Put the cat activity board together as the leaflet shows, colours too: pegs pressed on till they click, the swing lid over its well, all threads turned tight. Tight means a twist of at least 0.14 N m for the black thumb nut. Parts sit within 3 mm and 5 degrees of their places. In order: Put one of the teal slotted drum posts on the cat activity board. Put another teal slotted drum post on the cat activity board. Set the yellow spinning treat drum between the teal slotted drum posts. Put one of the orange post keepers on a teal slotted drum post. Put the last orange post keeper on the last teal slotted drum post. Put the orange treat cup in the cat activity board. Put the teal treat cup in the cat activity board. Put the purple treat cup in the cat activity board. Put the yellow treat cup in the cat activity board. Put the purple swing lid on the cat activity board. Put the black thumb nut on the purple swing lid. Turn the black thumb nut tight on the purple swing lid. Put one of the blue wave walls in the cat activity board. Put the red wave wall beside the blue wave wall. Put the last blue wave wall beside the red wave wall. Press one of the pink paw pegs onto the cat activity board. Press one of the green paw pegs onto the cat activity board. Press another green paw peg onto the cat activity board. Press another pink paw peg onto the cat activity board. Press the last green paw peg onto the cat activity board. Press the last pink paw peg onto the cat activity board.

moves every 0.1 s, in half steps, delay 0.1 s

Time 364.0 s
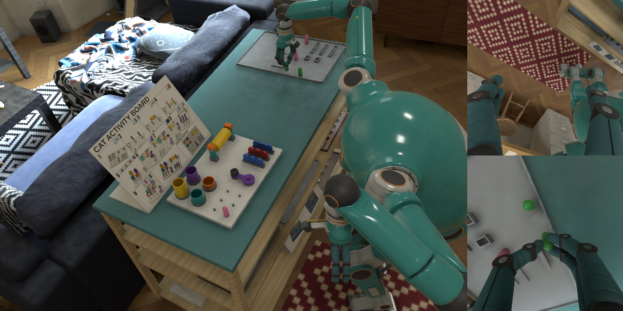C546 R525765634499600500422499437004t500490644i512511646m488512646e592697602 L535730376500600500504500600126t500575645i512426647m488426647e585707333

R477444453
R464452431500498500500
R455462411
R450476397498500501500
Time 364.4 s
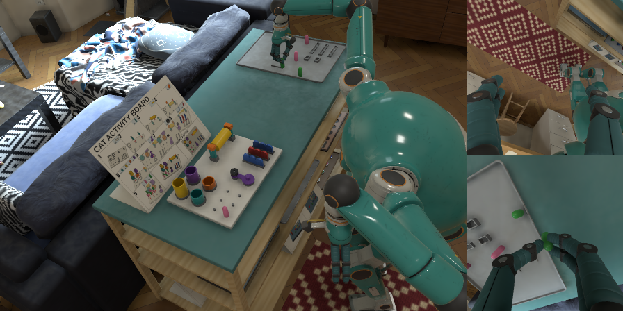C546 R519754622499600500422499437004t500490644i512511646m488512646e592697602 L535730376500600500504500600126t500575645i512426647m488426647e585707333

R450486393
R449494391
R448498392
R449500391498500501500
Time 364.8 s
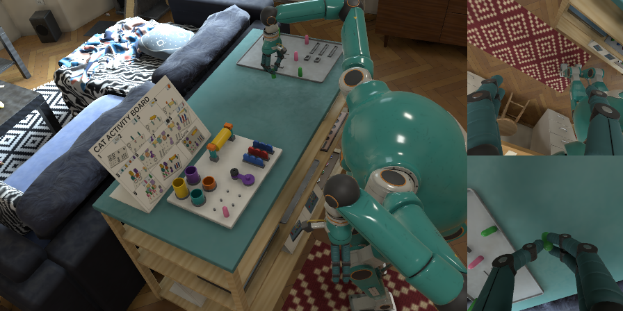C546 R508751599498600499422498437004t500490644i512511646m488512646e585698603 L535730376500600500504500600126t500575645i512426647m488426647e585707333

R449500391
R449500391
R451500390498498501500
R451500390
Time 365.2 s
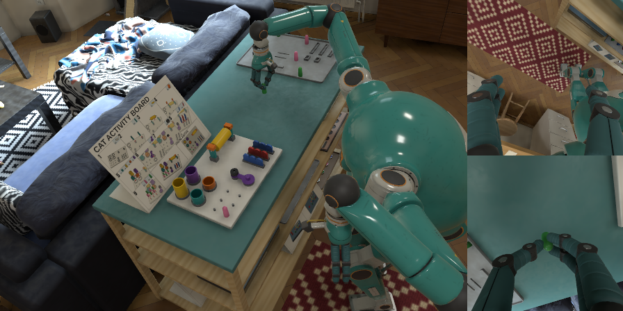C546 R497751575498600499422497437004t500490644i512511646m488512646e569702605 L535730376500600500504500600126t500575645i512426647m488426647e585707333

R451500390499500503500e402520481
R453500389e402516472
R453500389e399514460
R453502389498500501500
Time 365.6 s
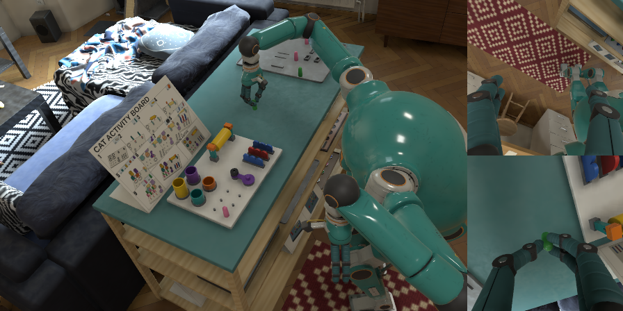C546 R485751548497600498423496437004t500490644i512511646m488512646e541708598 L535730376500600500504500600126t500575645i512426647m488426647e585707333

R453500389
R455500389
R455500389499500503500
R457500388
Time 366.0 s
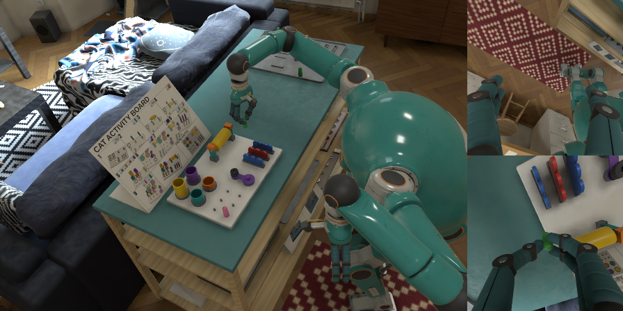C546 R476751526497600497423496437004t500490644i512511646m488512646e525710588 L535730376500600500504500600126t500575645i512426647m488426647e585707333

R457500388e429498414
R457500388e438494410
R457498388497498504500
R458500387
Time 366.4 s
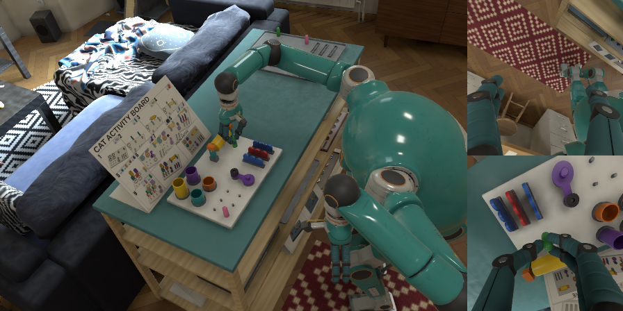C546 R466751499496600497423495437004t500490644i512511646m488512646e506710563 L535730376500600500504500600126t500575645i512426647m488426647e585707333

R458500387
R458500387
R460500386e477494384
R460502386497500504500e487490382
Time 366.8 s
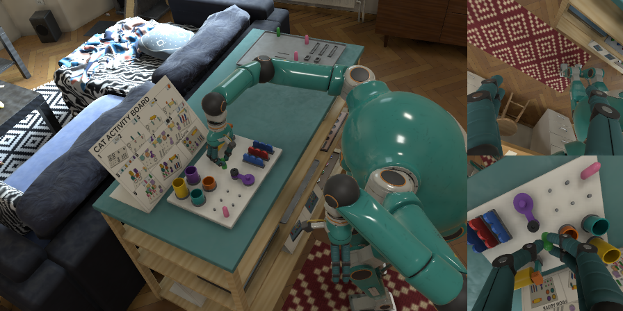C546 R458751477496600496423494436004t500490644i512511646m488512646e499710545 L535730376500600500504500600126t500575645i512426647m488426647e585707333

R462508390e495496380
R465516401e503506387
R473526417t500519490i500483492m500482492e508510403
R479538443e510514433
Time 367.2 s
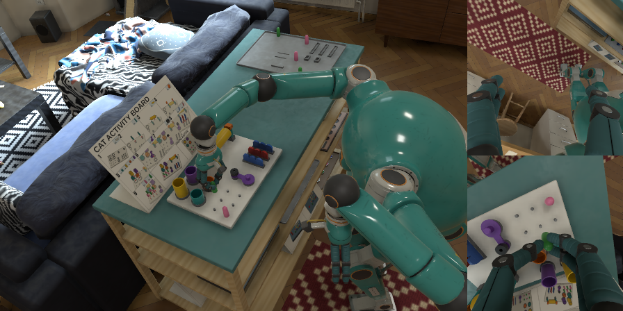C546 R450754455495600496423493436004t500490644i512511646m488512646e498709518 L535730376500600500504500600126t500575645i512426647m488426647e585706333

R486540467
R493534486
R498524496498500501500
R498512501
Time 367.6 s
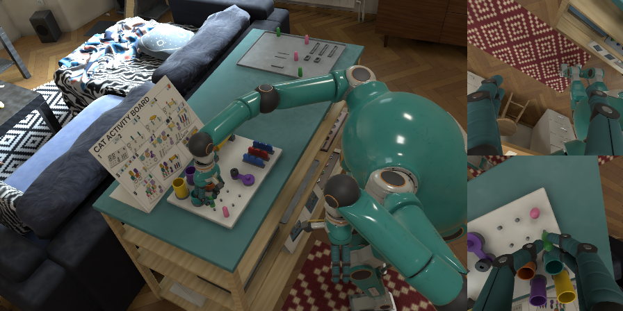C546 R448761448494600495423493436004t500490644i512510646m488512646e499713507 L535730376500600500504500600126t500575645i512426647m488426647e585708333

R498504501
hold
hold
hold
R502504499
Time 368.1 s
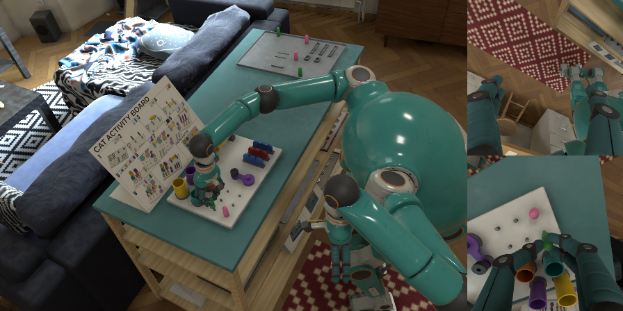C546 R448762448494600495423492436004t500490644i512510646m488512646e499714508 L535730376500600500504500600126t500575645i512426647m488426647e585708333

R503508501499500503500
R503510501
R503512501499500503500
R504512500
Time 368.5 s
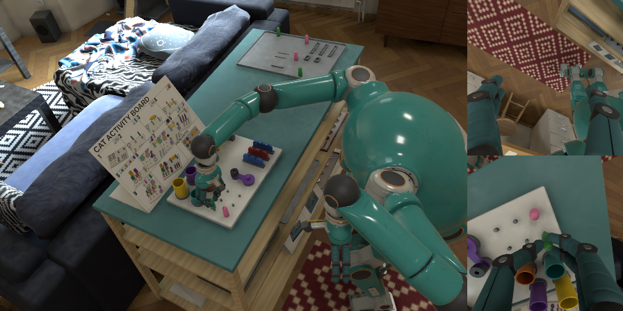C546 R448764448493600494423491436004t500490644i512510646m488512646e499715510 L535730376500600500504500600126t500575645i512426647m488426647e585708333

R503510501
R500510500
R500512500
R500512500
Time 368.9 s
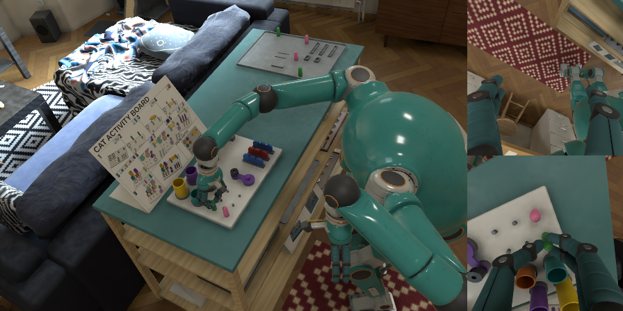C546 R449766448492600494423490436004t500490644i512510646m488512646e498716511 L535730376500600500504500600126t500575645i512426647m488426647e585708333

R498514501
R500518500
R500522500
R498524501
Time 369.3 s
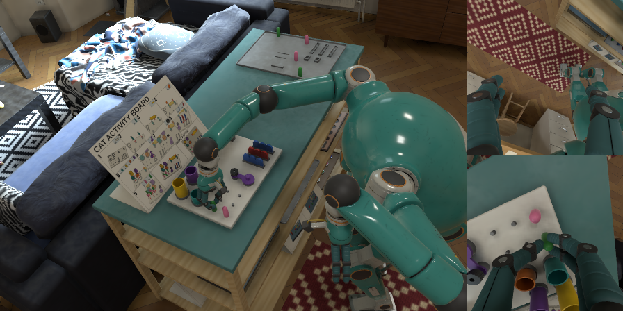C546 R449767448492599494423490436004t500490644i512510646m488512646e498717512 L536730376500600500504500600126t500575645i512426647m488426647e585708333

R498526501
R500520500
hold
hold
R497502499500500500500t500520489i500484493m500483493
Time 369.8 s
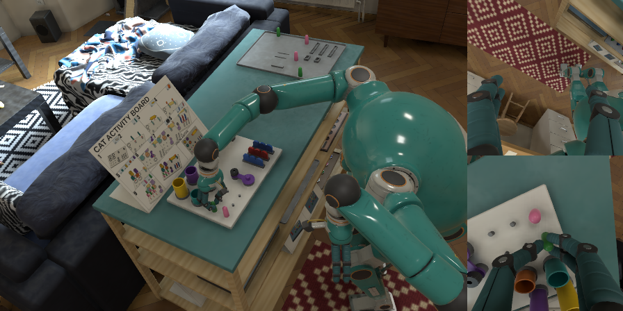C546 R449768449491599494423489437004t500491644i512510646m488512646e498717512 L536730376500600500504500600126t500575645i512426647m488426647e585708333

hold
hold
hold
R500500500
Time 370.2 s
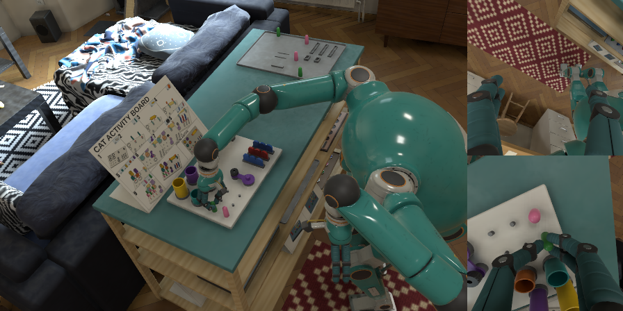C546 R449768449491599494423489437004t500491644i512510646m488512646e498717512 L535730376500600500504500600126t500575645i512426647m488426647e585708333

hold
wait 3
R499512498t500511495i500492497m500491497
R500520500501500497500t500501500i500499500m500499500
R500522500t500498500i500501500m500501500
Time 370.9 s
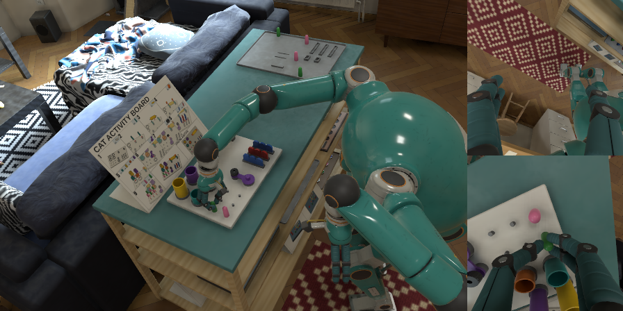C546 R449768448491599494423489437004t500490644i512511646m488512646e498717512 L535730376500600500504500600126t500575645i512426647m488426647e585708333

Rt500497500i500503500m500503500
Rt500496500i500504500m500504500
R500506500t500494500i500506500m500505500
R502494499t500493500i500506500m500506500
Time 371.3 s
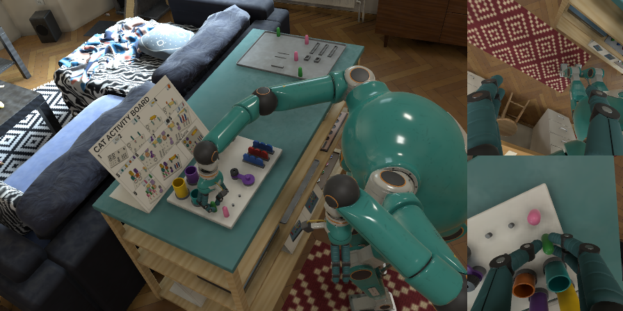C546 R449771448493600494423490437012t500486644i512514646m488516646e498719512 L535730376500600500504500600126t500575645i512426647m488426647e585708333

R502482499t500495501m500503501
R500464500i500502501m500500501
R499446503m500499500
R500440504
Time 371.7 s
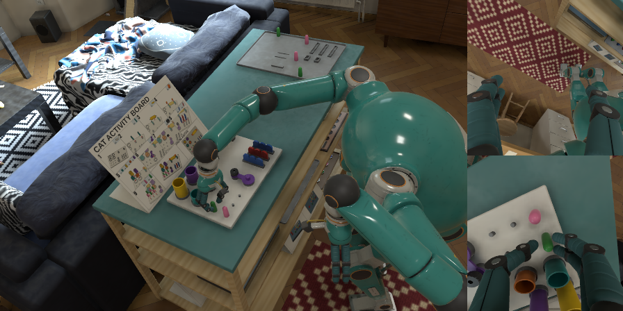C546 R449767448493600494423491437022t500480645i512519646m488520647e498717511 L535730376500600500504500600126t500575645i512426647m488426647e585708333

R503446512
R507458532
R510470557
R517482585e493490597
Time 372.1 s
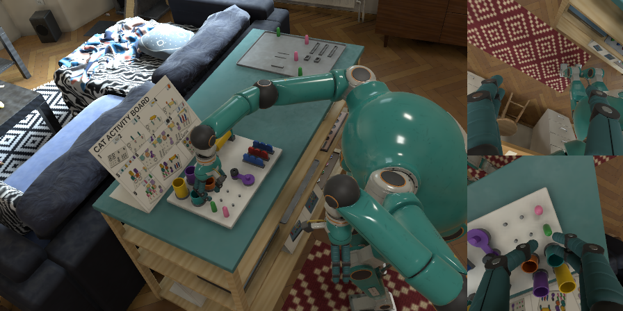C546 R450755453492600494423490437022t500480645i512519647m488519646e498711518 L535730376500600500504500600126t500575645i512426647m488426647e585708333

R523492602e496496615
R526498614501500497500e505504620
R530500617e515506617
R532500616501500497500e524502613
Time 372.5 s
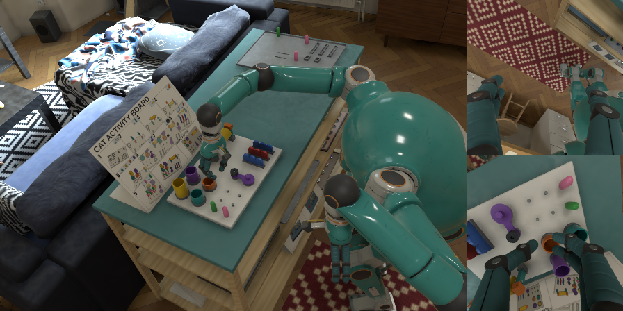C546 R454753472492600494423490437022t500480645i512519647m488519646e498711537 L535730376500600500504500600126t500575645i512426647m488426647e585707333

R534502617503500496500
R536500616
R538500615
R540500614501500497500
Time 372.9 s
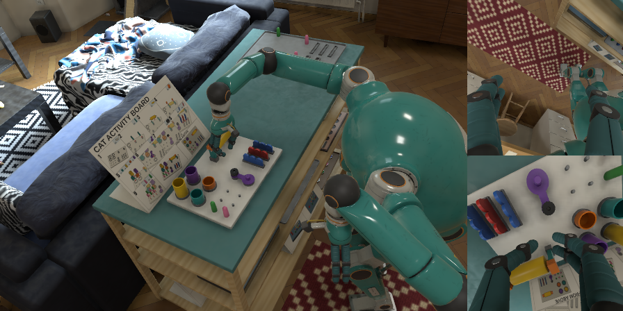C546 R461753498493600495423492436022t500480645i512519647m488519646e505712562 L535730376500600500504500600126t500575645i512426647m488426647e585708333

R542500613e565496593
R545502611503500496500e574492589
R547500611
R550502612
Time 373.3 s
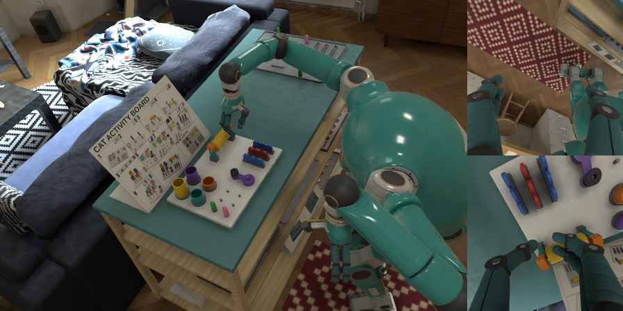C546 R472753525494600496423493436022t500480645i512519647m488519646e523711586 L535730376500600500504500600126t500575645i512426647m488426647e585708333

R551498611501500497500
R554500607
R556500606
R558500605501500497500
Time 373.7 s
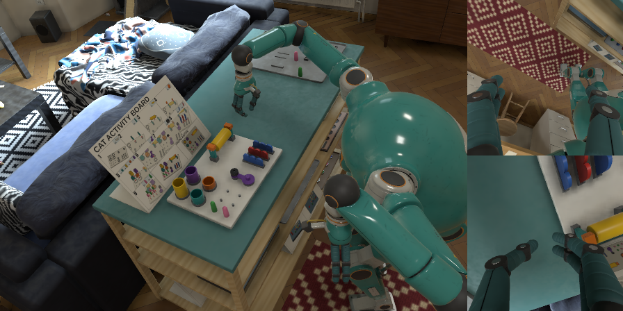C546 R482753546495600496423494436022t500480645i512519647m488519646e539710597 L535730376500600500504500600126t500575645i512426647m488426647e585708333

R560500604
R561500604
R565500602504500498500
R566500599
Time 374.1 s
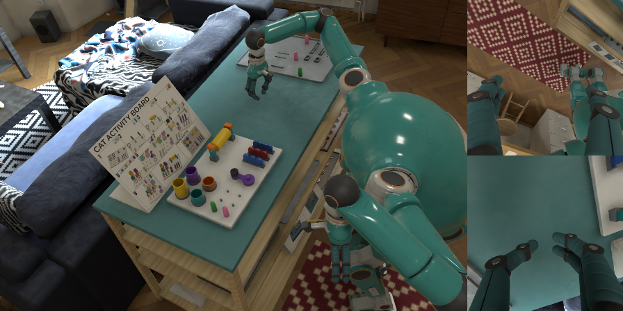C546 R496753572496600497423495436022t500480645i512519647m488519646e569702605 L535730376500600500504500600126t500575645i512426647m488426647e585708333

R566500599501500497500e598476495
R568500598e590482489
R571500597e586484485
R575500595e578486482
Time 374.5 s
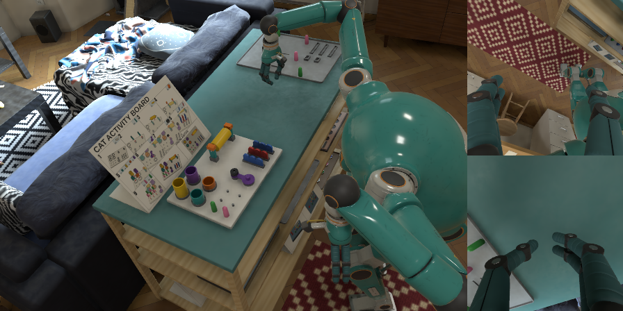C546 R509753591497600498423496436022t500480645i512519647m488519646e585699603 L535730376500600500504500600126t500575645i512426647m488426647e585708333

R575500595502502499500
R576502592
R574502589501500497500
R566508577
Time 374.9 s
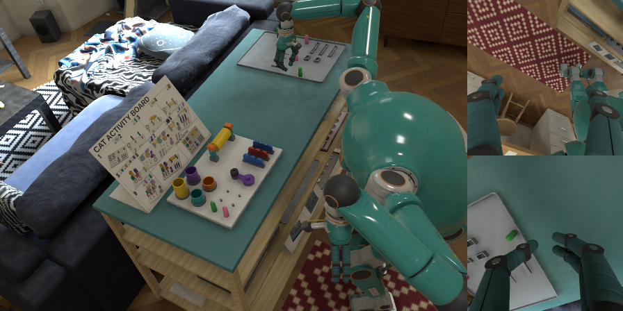C546 R526753611497600499423497437022t500480645i512519647m488519646e601696599 L535730376500600500504500600126t500575645i512426647m488426647e585707333

R556518562
R540528541504500498500
R523534524
R510530511
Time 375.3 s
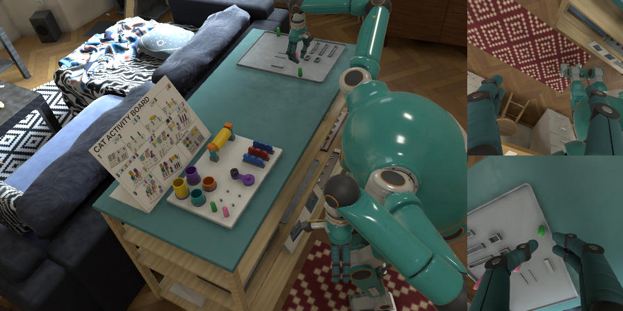C546 R538756625498600499423498437022t500480645i512519647m488519646e608695596 L535730376500600500504500600126t500575645i512426647m488426647e585707333

R502522504500500500500
R500512500
R500506500e501508502
hold
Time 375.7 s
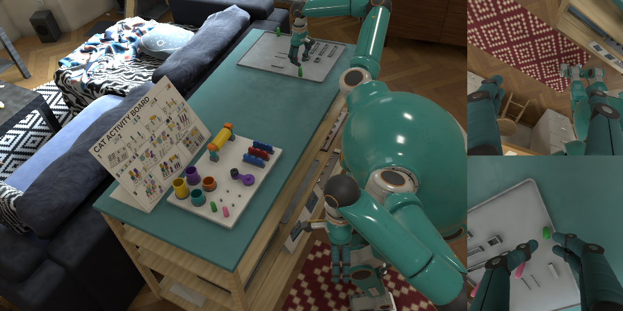C546 R539761627499600500423499436022t500480645i512519647m488519646e608696596 L535730376500600500504500600126t500575645i512426647m488426647e585707333

hold
hold
hold
R497508499
R497518499
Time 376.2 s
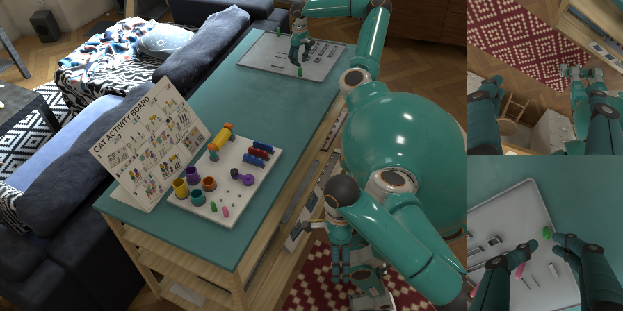C546 R539762627499600500423499436022t500480645i512519647m488519646e608697596 L535730376500600500504500600126t500575645i512426647m488426647e585708333

R498532501
R500538500
R500532500
R500522500
